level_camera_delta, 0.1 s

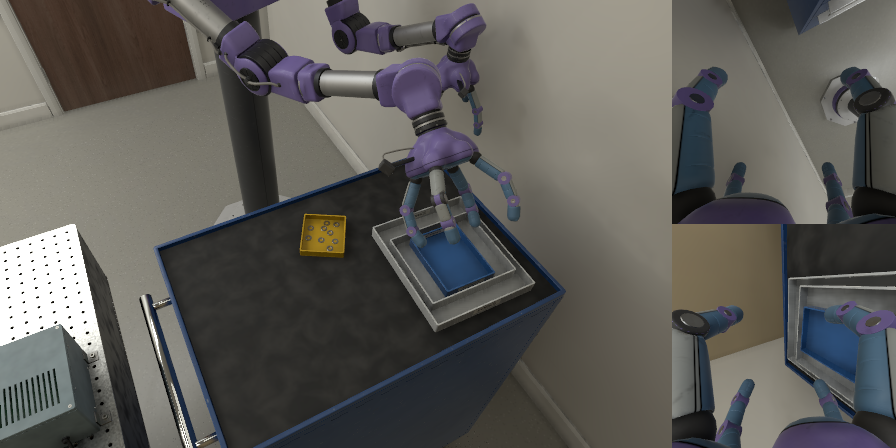R 243 671 568, 33 61 -72, 46 56 68, 153, tips 0 -86 179, 86 0 178, 0 86 178, -86 0 179. L 331 865 1160, 0 100 0, -68 0 -73, 195, tips 0 110 179, 110 0 179, 0 -110 179, -110 0 179. Camera 1756, 1 76 65, 100 -2 0

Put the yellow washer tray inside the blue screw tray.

R471497505501506500476t500512500i487500501m500487501r511500499 L500500500
